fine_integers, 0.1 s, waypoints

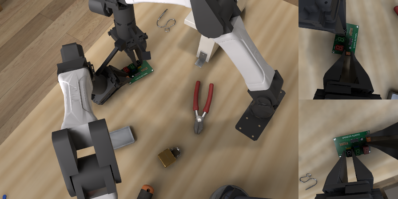R 438 -197 808, -13 4 -99, 32 95 0, 17. L 434 -136 802, -16 -59 -79, -95 31 -3, 16. Camera 106 197 1543, 27 -37 -89, -80 -61 1
43840,-19683,80762,-4905,-29667,-315,1693,43386,-13571,80247,15017,-20888,5502,1635

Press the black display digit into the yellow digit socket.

43901,-19676,80715,-5090,-29634,-230,1708,43406,-13561,80229,14949,-20980,5578,1635
